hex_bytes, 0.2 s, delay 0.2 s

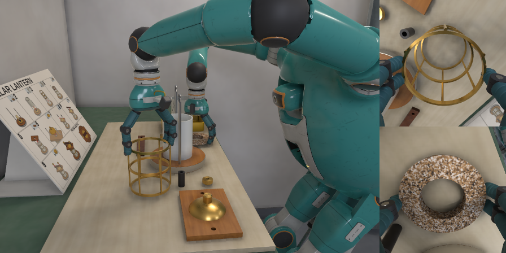R 27 373 1006, 1 100 0, 92 -1 -38, 97, tips 0 -58 146, 12 56 147, -12 56 147. L -95 265 667, 0 100 0, -80 1 -60, 95, tips 0 58 146, 12 -54 147, -12 -54 147. Base. Camera 403, 0 31 95, 100 -1 0

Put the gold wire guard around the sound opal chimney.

80080080080080080059C8008008008008008008008008007ED7F463C8008008005D6800800800800800800800800800800800800
